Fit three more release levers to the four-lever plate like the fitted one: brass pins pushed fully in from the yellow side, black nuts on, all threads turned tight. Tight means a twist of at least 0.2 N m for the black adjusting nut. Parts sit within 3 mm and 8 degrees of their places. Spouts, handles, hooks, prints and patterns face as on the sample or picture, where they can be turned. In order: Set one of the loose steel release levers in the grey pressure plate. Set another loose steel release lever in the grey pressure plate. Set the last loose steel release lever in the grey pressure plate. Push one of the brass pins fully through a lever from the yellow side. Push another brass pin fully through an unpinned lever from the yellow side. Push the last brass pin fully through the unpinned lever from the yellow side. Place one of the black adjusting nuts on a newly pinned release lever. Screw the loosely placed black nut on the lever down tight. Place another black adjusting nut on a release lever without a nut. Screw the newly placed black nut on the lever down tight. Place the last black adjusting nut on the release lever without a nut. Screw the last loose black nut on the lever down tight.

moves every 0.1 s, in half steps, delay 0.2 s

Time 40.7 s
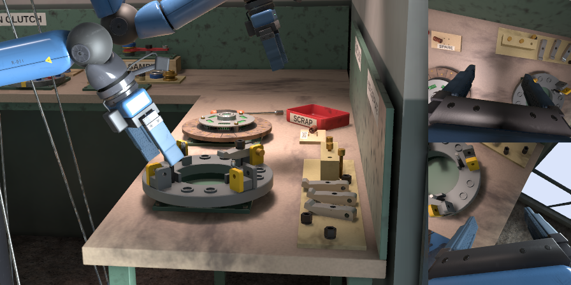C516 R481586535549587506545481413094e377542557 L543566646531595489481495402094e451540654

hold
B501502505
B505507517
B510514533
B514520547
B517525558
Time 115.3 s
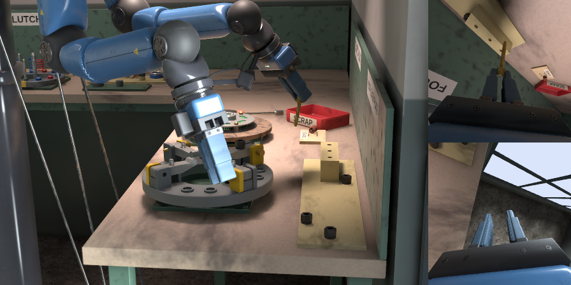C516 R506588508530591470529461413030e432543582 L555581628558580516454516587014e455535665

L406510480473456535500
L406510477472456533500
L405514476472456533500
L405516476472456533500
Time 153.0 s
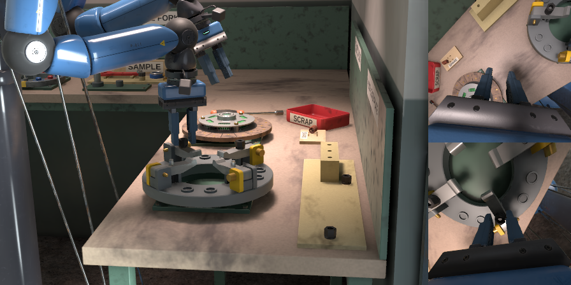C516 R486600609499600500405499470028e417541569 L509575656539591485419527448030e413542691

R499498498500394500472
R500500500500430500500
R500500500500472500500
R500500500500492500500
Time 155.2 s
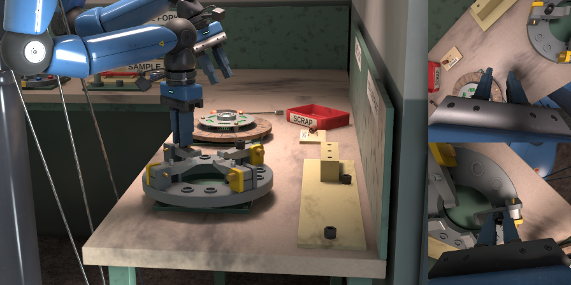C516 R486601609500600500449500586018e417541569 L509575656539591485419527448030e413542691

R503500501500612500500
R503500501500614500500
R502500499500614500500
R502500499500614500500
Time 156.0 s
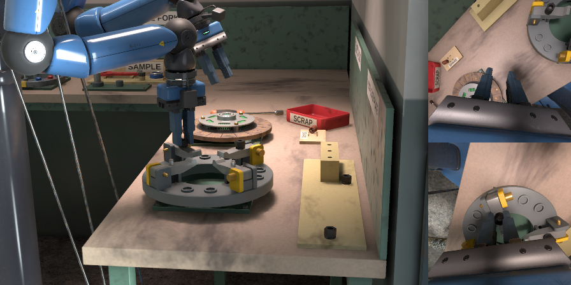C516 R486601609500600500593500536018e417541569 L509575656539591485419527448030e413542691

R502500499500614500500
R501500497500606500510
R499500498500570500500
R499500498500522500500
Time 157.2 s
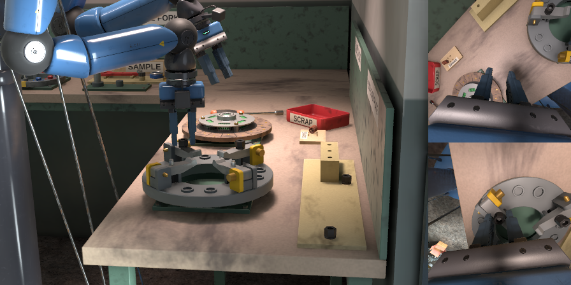C516 R486601609500600500600500508028e417541569 L509575656539591485419527448030e413542691

R500500500500386500500
R500500500500386500500
R500500500500388500500
R500498500500388500500
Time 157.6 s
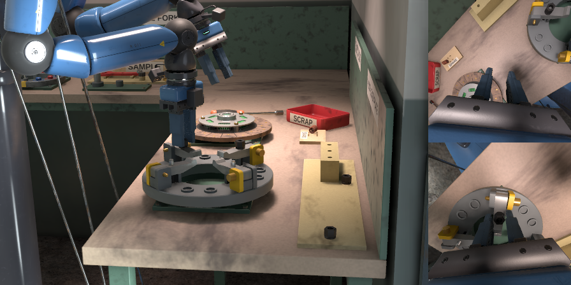C516 R486601609500600500550500587028e417541569 L509575656539591485419527448030e413542691

R500498500500386500500
R500500500500386500500
R498500501500388500500
R498500501500388500500
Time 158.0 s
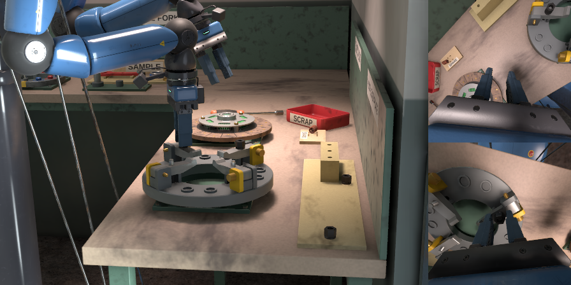C516 R486601609500600500466500594028e417541569 L509575656539591485419527448030e413542691

R500500500500386500500
R500500500500386500500
R500500500500388500500
R500500500500388500500
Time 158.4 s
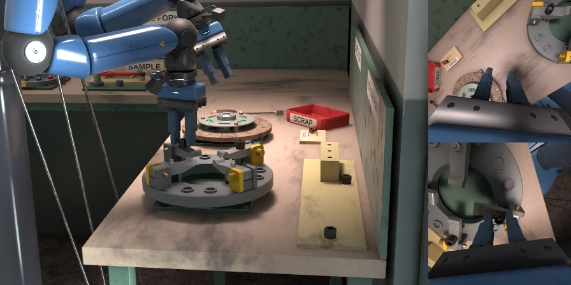C516 R486601609500600500406500535028e417541569 L509575656539591485419527448030e413542691

R500498500500386500500
R500498500500386500500
R500500500500386500500
R500500500500394500472
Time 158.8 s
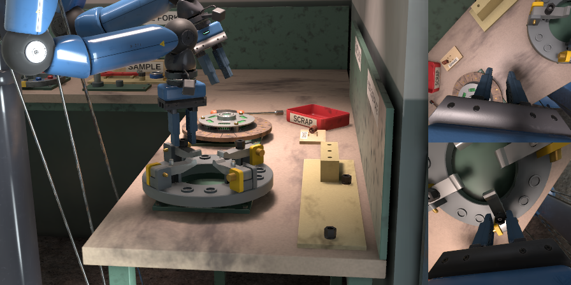C516 R486601609500600500408500461028e417541569 L509575656539591485419527448030e413542691

R500500500502432499500
R500500500502472499500
R499500498500492500500
hold
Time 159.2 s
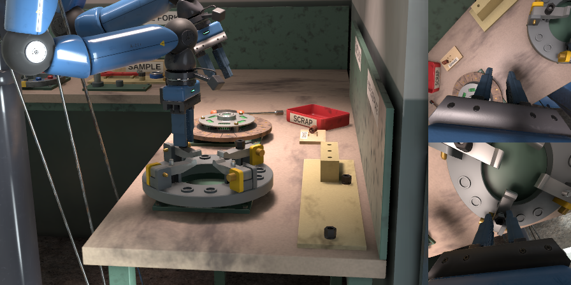C516 R486601609500600500467500406028e417541569 L509575656539591485419527448030e413542691

hold
hold
hold
R500498500500548500500
R500500500500596500500
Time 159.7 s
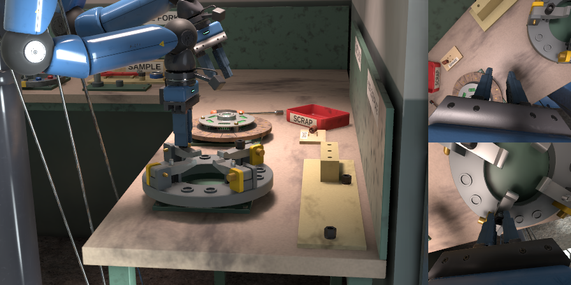C516 R486601609500600500470500404018e417541569 L509575656539591485419527448030e413542691

R500500500500612500500
R500500500500612500500
R500500500500612500500
R501500502500614500500
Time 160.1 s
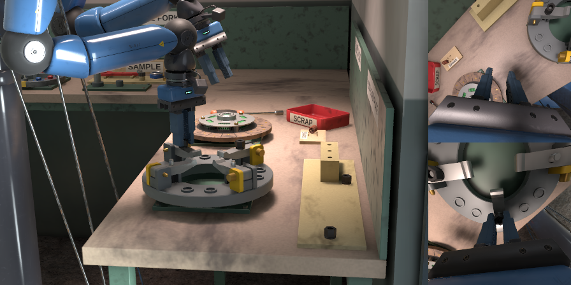C516 R486601609500600500423500436018e417541569 L509575656539591485419527448030e413542691

R501500502500614500500
R501500502500612500500
R501500502500612500500
R501500502500614500500
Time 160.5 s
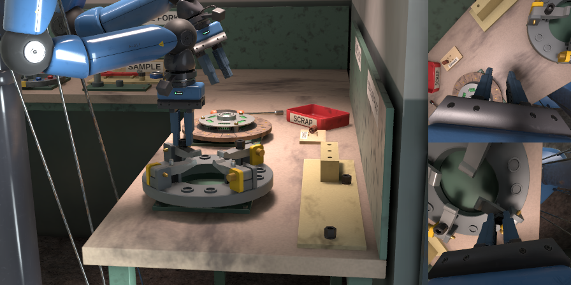C516 R486601609500600500401500517018e417541569 L509575656539591485419527448030e413542691

R503500501500614500500
R503500501500612500500
R503500501500612500500
R503500501500610500500
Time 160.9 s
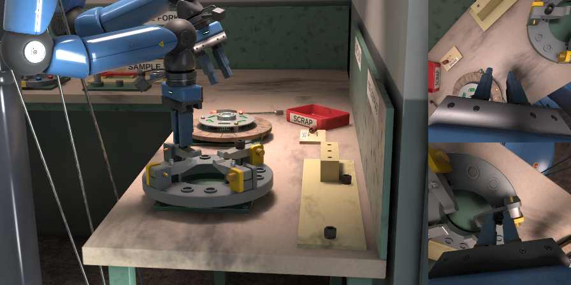C516 R486601609500600500449500586018e417541569 L509575656539591485419527448030e413542691

R503500501500596500500
R502500499500576500500
R502498499500552500500
R502498499500532500500
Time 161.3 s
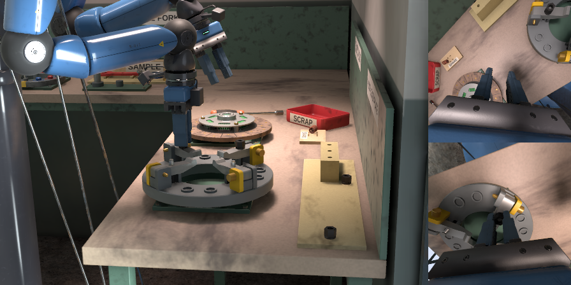C516 R486601609500600500527500596018e417541569 L509575656539591485419527448030e413542691

R502498499500526500500
R502498499500524500500
R502498499500522500500
R502498499500526500500
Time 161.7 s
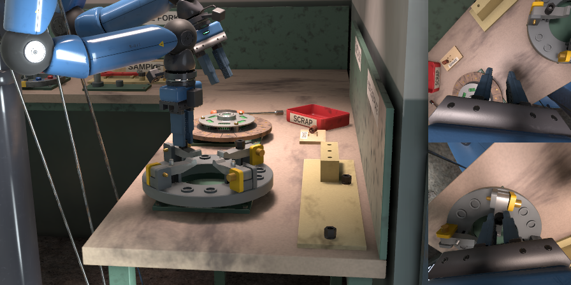C516 R486601609500600500555500583018e417541569 L509575656539591485419527448030e413542691

R502498499500544500500
R502500499500558500500
R502500499500550500500
R500500500500492500500
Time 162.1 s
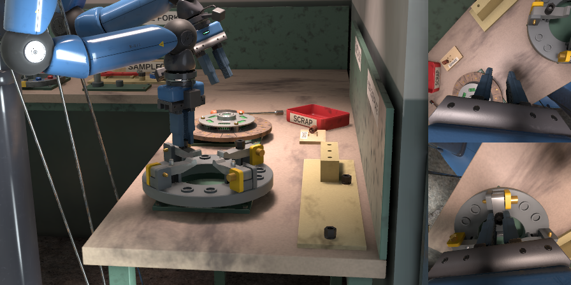C516 R486601609500600500573500568018e417541569 L509575656539591485419527448030e413542691

hold
hold
hold
hold
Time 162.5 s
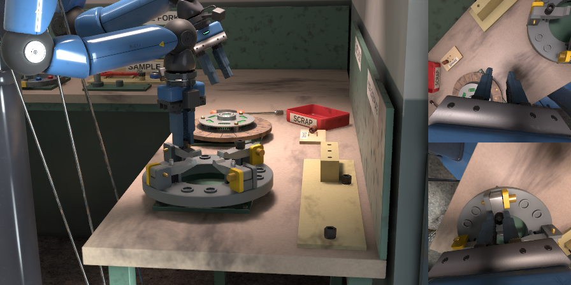C516 R486601609500600500579500561018e417541569 L509575656539591485419527448030e413542691

R500500500500510500500
R500500500500522500500
R500500500500520500500
hold
hold
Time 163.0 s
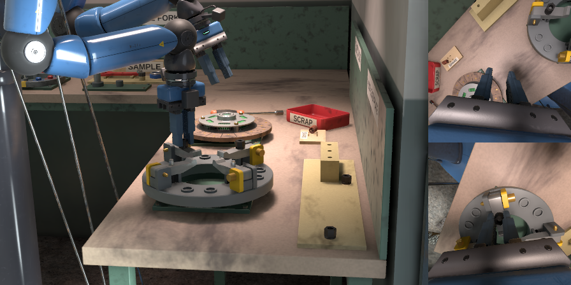C516 R486601609500600500584500555018e417541569 L509575656539591485419527448030e413542691

R500500500500506500514
hold
hold
hold
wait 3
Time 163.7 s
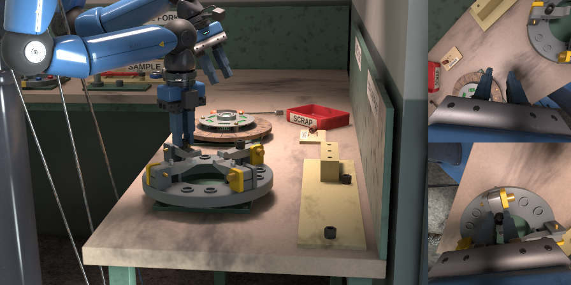C516 R486601609500600500584500554018e417541569 L509575656539591485419527448030e413542691

hold
hold
hold
R500484500
R504470500500498500500
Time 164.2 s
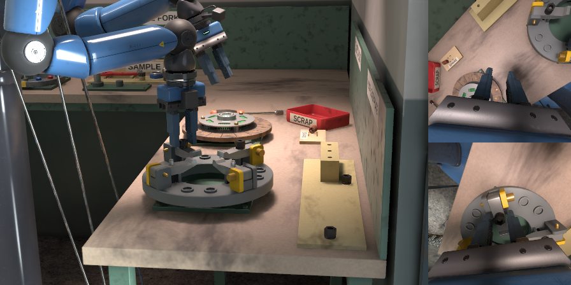C516 R486601609500600500585500552032e417541569 L509575656539591485419527448030e413542691

R527464495499496498500
R553466492496492497500
R581476491495490496500
R600490487495488496500
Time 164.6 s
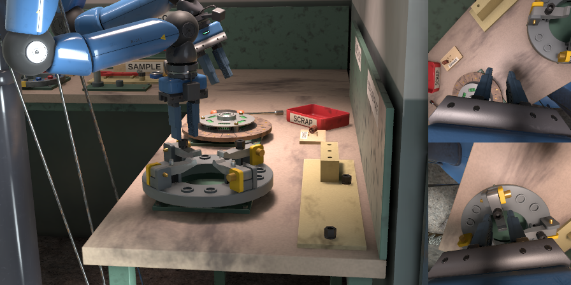C516 R487597609500600500585500553032e418541570 L509575656539591485419527448030e413542691

R606500486494486497500
R608504485493486495500
R608506485494488494500
R606508486494488494500
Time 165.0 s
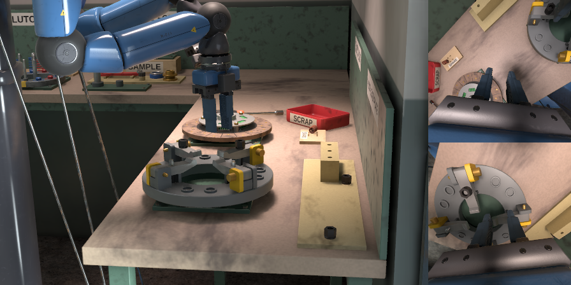C516 R509593607503600497579499561032e433543579 L509575656539591485419527448030e413542691

R606512486494486494500
R607514488494486494500
R607516488494486494500
R606518486494488494500
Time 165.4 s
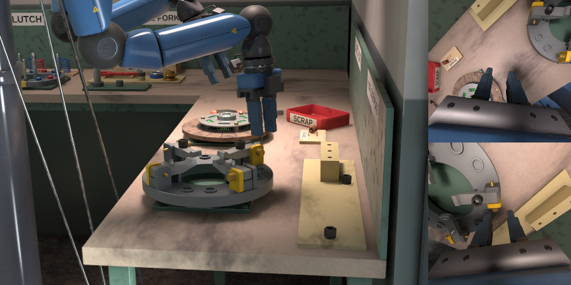C516 R533595604508599493573499569032e452541585 L509575656539591485419527448030e413542691

R604522487494488494500
R601526489494486494500
R588528491497488495500
R573530493497490495500
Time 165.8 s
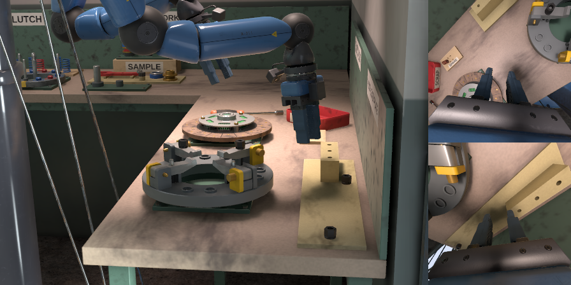C516 R557599601512599490566500575032e472535588 L509575656539591485419527448030e413542691

R547528495497492495500
R524522498498496496500
R509514500
hold
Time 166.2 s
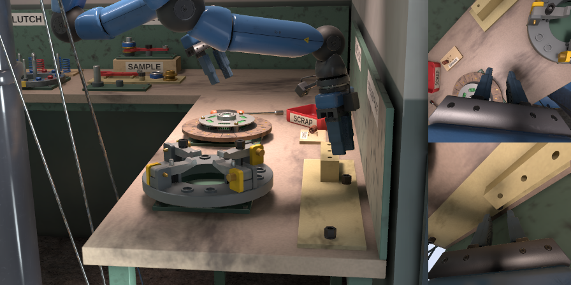C516 R573606599516598488559500581032e488525591 L509575656539591485419527448030e413542691

hold
hold
L500500500
R500510500e498512501 L500510500e500510500
